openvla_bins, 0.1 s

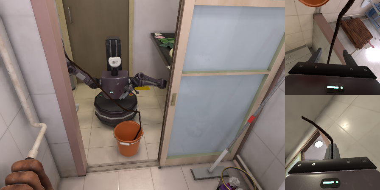R -719 -560 1298, 6 -36 -93, -69 66 -30, 4. L -188 25 1685, -57 73 -37, 45 -9 -89, 71. Camera 1556, 4 -83 -56

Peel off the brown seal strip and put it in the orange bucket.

128 128 128 128 128 128 1 120 135 124 124 135 124 78
